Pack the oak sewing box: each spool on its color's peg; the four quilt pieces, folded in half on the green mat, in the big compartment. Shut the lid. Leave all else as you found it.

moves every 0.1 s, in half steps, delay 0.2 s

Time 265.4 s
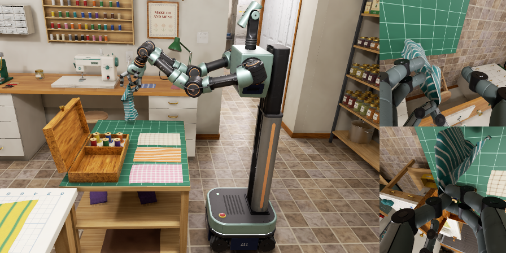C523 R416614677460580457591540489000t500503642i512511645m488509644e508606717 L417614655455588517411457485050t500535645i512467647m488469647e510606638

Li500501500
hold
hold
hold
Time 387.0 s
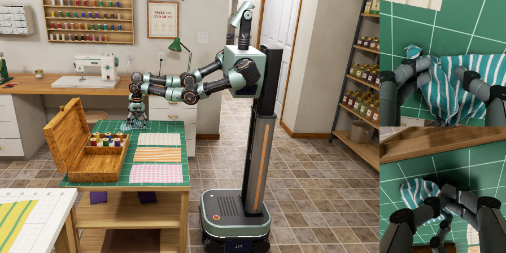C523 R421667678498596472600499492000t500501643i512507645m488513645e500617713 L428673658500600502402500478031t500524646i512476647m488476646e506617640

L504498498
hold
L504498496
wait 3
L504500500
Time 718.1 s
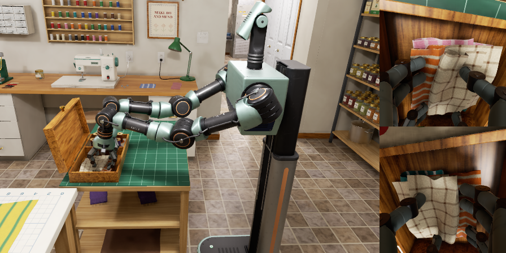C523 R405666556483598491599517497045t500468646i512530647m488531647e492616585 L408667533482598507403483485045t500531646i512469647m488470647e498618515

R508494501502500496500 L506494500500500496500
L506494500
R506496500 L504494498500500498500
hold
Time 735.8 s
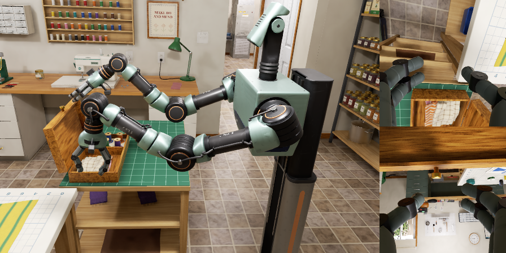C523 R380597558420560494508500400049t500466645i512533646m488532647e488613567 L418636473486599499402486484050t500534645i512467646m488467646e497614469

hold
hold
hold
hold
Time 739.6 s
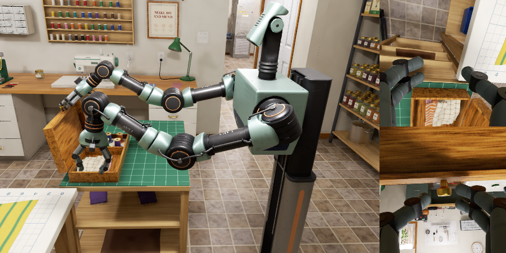C523 R366609561425566494508500400033t500475645i512525646m488525646e484603568 L418635475486599499402486484050t500534645i512467646m488467646e497614469

R496504500500500494500
R496504500502500494500
R496502498502500496500
R500500498500500496500
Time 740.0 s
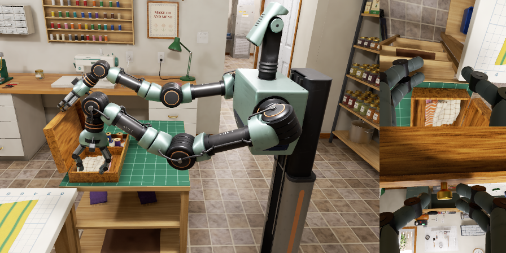C523 R364610561428569494508500400034t500474645i512525646m488525647e483596568 L418635475486599499402486484050t500534645i512467646m488467646e497614469

hold
R504498500
hold
hold
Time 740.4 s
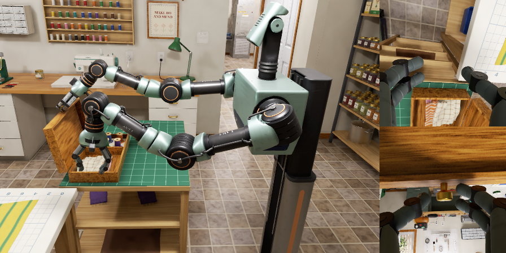C523 R363611561430571494508500400034t500474645i512525646m488525647e482591568 L418635475486599499402486484050t500534645i512467646m488467646e497614469

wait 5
R508498501
hold
hold
hold
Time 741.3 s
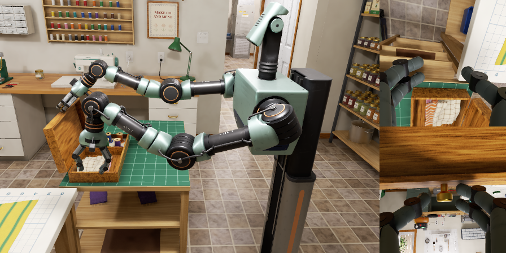C523 R364611561430571494508500400034t500474645i512525646m488525647e482592568 L418635475486599499402486484050t500534645i512467646m488467646e497614469

Rt500505500i500495500m500495500
hold
Rm500495500
Rt500505500i500495500m500495500
Ri500495500m500495500
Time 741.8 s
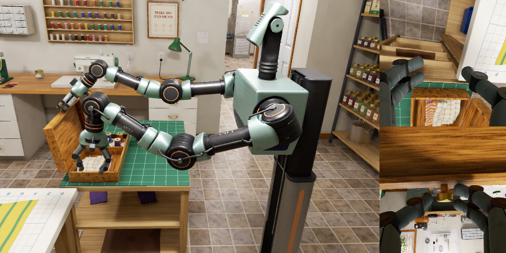C523 R364611561430571494508500400026t500478645i512522646m488521647e482592568 L418635475486599499402486484050t500534645i512467646m488467646e497614469

Rt500504500m500495500
Rt500504500i500495500m500495500
Rt500504500i500495500m500499500
Rt500505500i500499500m500501500
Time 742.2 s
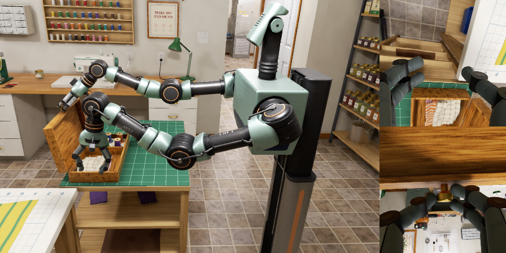C523 R364611561430571494508500400017t500483645i512518647m488516647e482592568 L418635475486599499402486484050t500534645i512467646m488467646e497614469

R504498500t500505498i500496498m500495498
Rt500509496i500492497m500490497
Rt500510495i500490496m500488496
Rt500511495i500490496
Ri500490497
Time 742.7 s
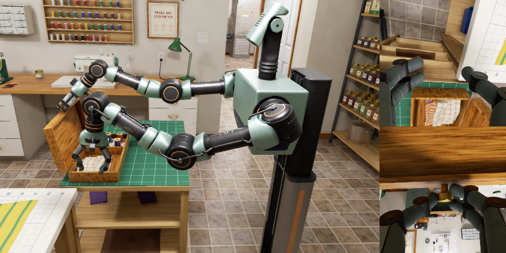C523 R364611561430571494508500400012t500486645i512516646m488515646e482592568 L418635475486599499402486484050t500534645i512467646m488467646e497614469

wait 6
R510496501
R514496501
R522494501
R532492502500500502500
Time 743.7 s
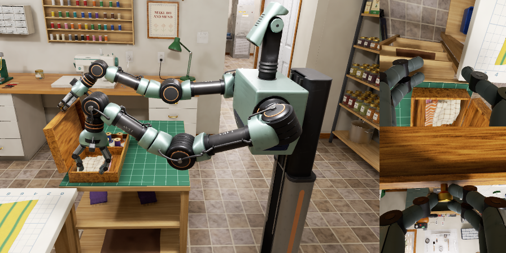C523 R364611561429571494508500400011t500486645i512515647m488513646e482592568 L418635475486599499402486484050t500534645i512467646m488467646e497614469

R538492502
R542492503
R542494503
R544496505500500500500
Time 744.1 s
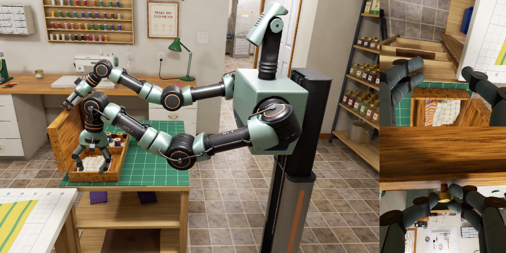C523 R369610561429570494508500400011t500486645i512515647m488513646e484602568 L418635475486599499402486484050t500534645i512467646m488467646e497614469

R544498505500500502500
R542500505t500511495i500489495
R542502505t500513495i500487495m500490497
R540504505t500515493i500486494m500489496
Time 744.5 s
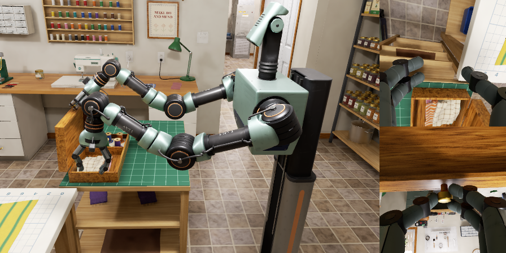C523 R377609561428569494508500400011t500486645i512516647m488513646e487611569 L418635475486599499402486484050t500534645i512467646m488467646e497614469

R540506507500500500500m500488496
R540508507t500515493
R536508506
R530510506502500500500
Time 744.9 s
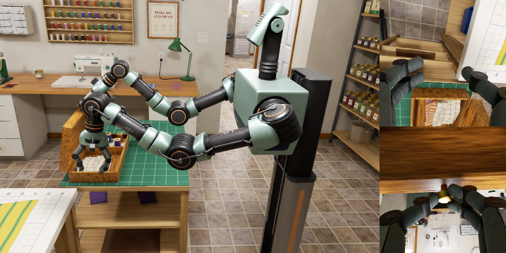C523 R386609562427568494508500400010t500487645i512514646m488513646e491619569 L418635475486599499402486484050t500534645i512467646m488467646e497614469

R522508505
R512508503
Rt500514493m500487495
hold
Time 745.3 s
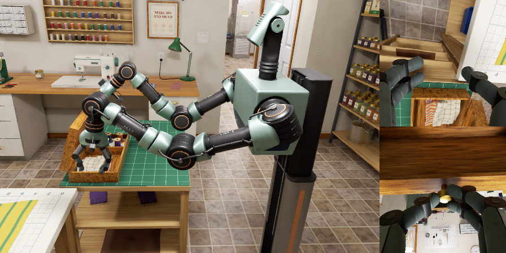C523 R392610563426567494508500400008t500488644i512513645m488513646e494625570 L418635475486599499402486484050t500534645i512467646m488467646e497614469

hold
hold
hold
R502498500500500500500
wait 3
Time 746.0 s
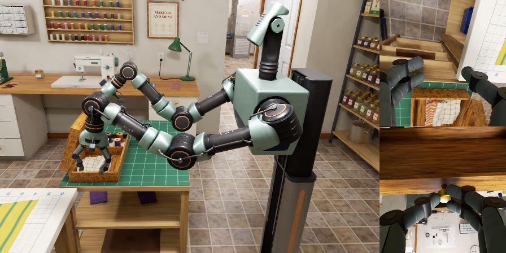C523 R393611563426567493509500400007t500488644i512513646m488512646e494625570 L418635475486599499402486484050t500534645i512467646m488467646e497614469

hold
Rt500510495i500492497m500491497
Rt500503499i500498499m500497499
Rt500499500i500501500m500501500
R500500500t500498500i500502500m500503500
R500500500t500498500i500503500m500503500
Rt500498500i500502500
